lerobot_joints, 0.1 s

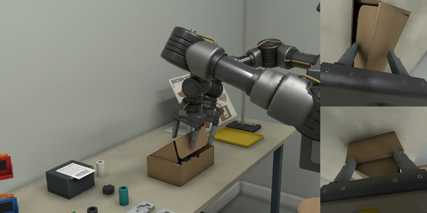R joints 98 22 -108 86 -52 18 72, 586 -81 90, 1 42 -91, -100 4 1, 90. L joints 112 6 -114 95 -65 5 88, 569 58 136, 25 -1 -97, 97 -2 25, 71. Torso joints 674. Base. Camera -123 1111 607, 58 -77 -27, -80 -60 -3
{"right_j1.pos": 98.0, "right_j2.pos": 22.2, "right_j3.pos": -107.9, "right_j4.pos": 86.3, "right_j5.pos": -52.2, "right_j6.pos": 17.8, "right_j7.pos": 71.7, "right_grip.pos": 82, "left_j1.pos": 111.6, "left_j2.pos": 5.9, "left_j3.pos": -114.4, "left_j4.pos": 95.2, "left_j5.pos": -65.4, "left_j6.pos": 5.1, "left_j7.pos": 87.6, "left_grip.pos": 64, "t1.pos": 674.5, "forward.pos": 0.0, "left.pos": 0.0, "turn_left.pos": 0.0}

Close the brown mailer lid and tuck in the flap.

{"right_j1.pos": 97.6, "right_j2.pos": 21.7, "right_j3.pos": -108.4, "right_j4.pos": 86.0, "right_j5.pos": -52.2, "right_j6.pos": 17.0, "right_j7.pos": 71.4, "right_grip.pos": 82, "left_j1.pos": 110.5, "left_j2.pos": 5.8, "left_j3.pos": -114.9, "left_j4.pos": 94.7, "left_j5.pos": -64.9, "left_j6.pos": 3.8, "left_j7.pos": 87.4, "left_grip.pos": 64, "t1.pos": 673.8, "forward.pos": -0.1, "left.pos": 0.0, "turn_left.pos": 0.0}
